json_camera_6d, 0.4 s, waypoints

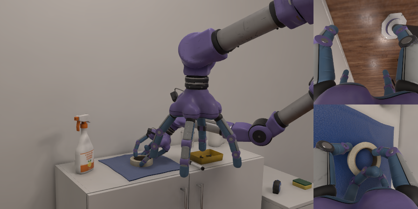R -68 267 1897, -64 75 14, 1 -17 98, 111, tips 0 -65 178, 39 0 180, 0 66 179, 26 0 113. L 98 136 1003, -1 99 17, 30 -16 94, 195, tips 0 110 179, 110 0 179, 0 -110 179, -110 0 179. Camera 618, 1 -99 -17
{"right": {"position": [-0.068, 0.267, 1.897], "rotation": [-0.764, -0.636, -0.104, 0.012, -0.175, 0.985], "gripper": 0.111, "thumb": [0.000, -0.065, 0.178], "index": [0.039, 0.000, 0.180], "middle": [0.000, 0.066, 0.179], "ring": [0.026, 0.000, 0.113]}, "left": {"position": [0.098, 0.136, 1.003], "rotation": [-0.952, -0.066, 0.298, 0.305, -0.159, 0.939], "gripper": 0.195, "thumb": [0.000, 0.110, 0.179], "index": [0.110, 0.000, 0.179], "middle": [0.000, -0.110, 0.179], "ring": [-0.110, 0.000, 0.179]}}

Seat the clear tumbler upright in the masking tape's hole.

{"right": {"position": [-0.068, 0.268, 1.897], "rotation": [-0.764, -0.636, -0.104, 0.011, -0.174, 0.985], "gripper": 0.128, "thumb": [0.000, -0.074, 0.179], "index": [0.054, 0.000, 0.182], "middle": [0.000, 0.073, 0.179], "ring": [0.026, 0.000, 0.114]}, "left": {"position": [0.098, 0.136, 1.002], "rotation": [-0.952, -0.066, 0.298, 0.304, -0.159, 0.939], "gripper": 0.195, "thumb": [0.000, 0.110, 0.179], "index": [0.110, 0.000, 0.179], "middle": [0.000, -0.110, 0.179], "ring": [-0.110, 0.000, 0.179]}}
